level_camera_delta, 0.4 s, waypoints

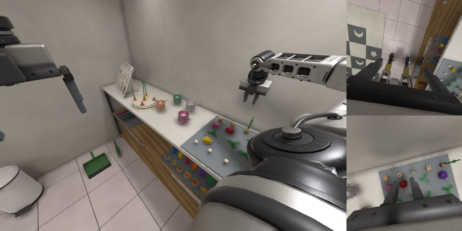R 393 276 530, 27 93 26, 69 0 -72, 30. L -247 131 179, 0 100 0, 71 0 71, 110. Base. Head -45 35. Camera 504, 0 57 82, 100 0 0

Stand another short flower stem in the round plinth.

R549546489500510500500 L500500500
